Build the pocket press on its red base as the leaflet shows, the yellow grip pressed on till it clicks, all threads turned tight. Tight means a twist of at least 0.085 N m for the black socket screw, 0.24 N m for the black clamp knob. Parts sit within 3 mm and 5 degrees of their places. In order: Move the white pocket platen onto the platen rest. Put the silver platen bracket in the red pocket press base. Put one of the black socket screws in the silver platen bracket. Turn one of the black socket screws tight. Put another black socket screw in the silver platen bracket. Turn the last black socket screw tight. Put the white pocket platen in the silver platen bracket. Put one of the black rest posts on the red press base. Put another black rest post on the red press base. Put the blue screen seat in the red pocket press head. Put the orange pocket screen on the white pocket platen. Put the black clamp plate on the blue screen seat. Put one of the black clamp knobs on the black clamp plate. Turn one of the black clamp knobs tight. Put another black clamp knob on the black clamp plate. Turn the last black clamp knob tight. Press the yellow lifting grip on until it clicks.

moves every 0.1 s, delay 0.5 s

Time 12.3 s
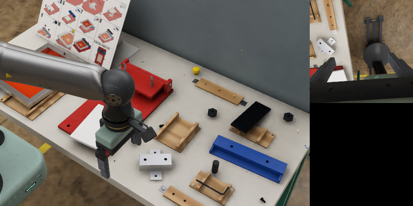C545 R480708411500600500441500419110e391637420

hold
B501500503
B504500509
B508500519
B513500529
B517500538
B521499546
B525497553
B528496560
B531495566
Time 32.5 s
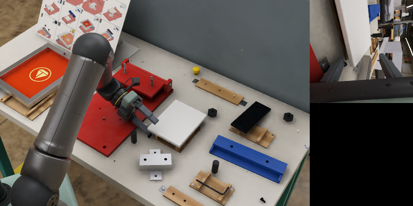C545 R499768488574537443527407474073e460673469

R501500503500499500500
R503500505500498500500e503502500
R506500509499496500500e503502500
R508500510499493500500e501501500
R507500508499491499500
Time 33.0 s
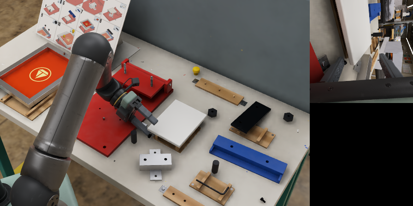C545 R499768488573537443527407474074e460672469

R507500503499490498500
R506500499499490497500
R505500496499490497500
R501500494499492498500
R498501492500495499500
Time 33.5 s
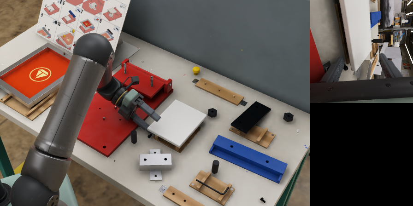C545 R501768492578537449529407478074e461673469

R497501492500496500500
R496501492499497500500
R496501492499497500500
R496501492500497500500
R497501493500498501500
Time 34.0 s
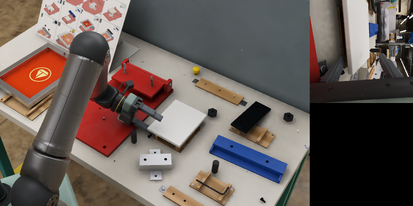C545 R503768490587532463528405484073e459671468

R498501495499498501500
hold
hold
hold
R493498503
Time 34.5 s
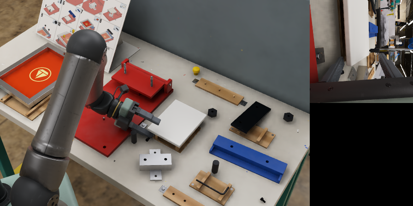C545 R501768487589532468529405485073e458668466

R485493508500501500500
R476483512501503502500
R473475511502506506500
R482471502505512511500
R496472491508517516500
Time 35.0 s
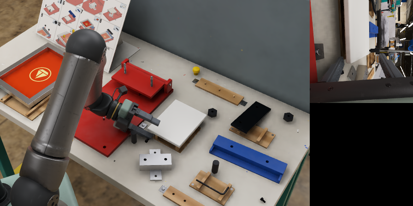C545 R501768486590532470530405486073e457667465

R505481481510519518500
R507490476511520517500
R507497474513521517500
R507500474515522516497
R507502475517522515500
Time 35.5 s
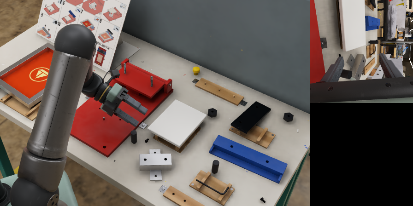C545 R490758490583542462536409480074e453660460

R508503476518522514500
R508504475520523513500
R509507476521523512500
R510512476522523509500
R510518478523523507500
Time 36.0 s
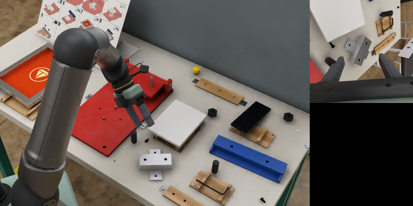C545 R493752477546574451548433444072e457648440

R508524484521520505500
R506527490517516503500e513502485
R503524496511511502500
R501517499505505501500
R500508501502502500500
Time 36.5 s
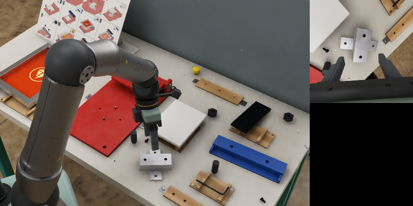C545 R498757463506597478523477405071e457641421

R499502500
hold
hold
R500504501
R500509501
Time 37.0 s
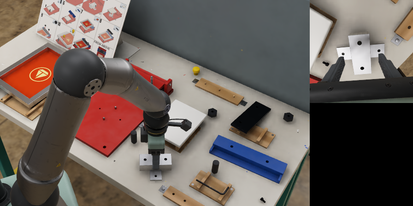C545 R501769459499600500501500400071e462642414

R500513500
R500515500
R500513500
R500509500
hold
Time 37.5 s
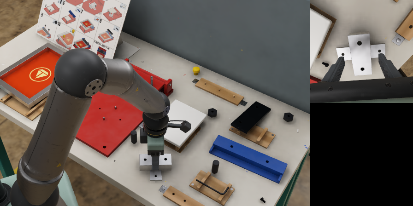C545 R500769459499600500501500400071e463642414

R500501500
hold
hold
R500500500500500500460
R500500500500500500460
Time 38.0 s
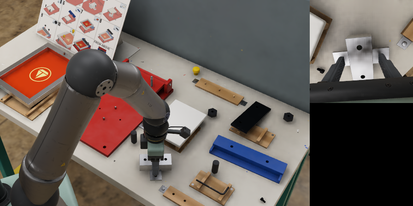C545 R500776459499600500501500400071e467645417

R500500500500500500460
R500500500500500500490
R500500500500500500490
R500500500500500500490
hold
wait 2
